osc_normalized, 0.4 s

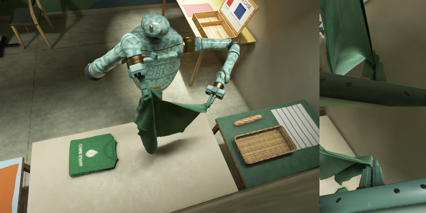R 505 -183 1645, 80 13 -58, 59 -33 74, 3. L 484 220 1354, 67 -68 -30, 75 62 24, 3. Base. Camera 945 -298 2293, -47 20 -86, 27 96 8

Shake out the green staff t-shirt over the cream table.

[0.000, 0.000, 0.000, 0.000, 0.000, 0.000, 0.94, 0.000, 0.000, 0.000, 0.000, 0.000, 0.000, 0.95, 0.000, 0.000, 0.000]
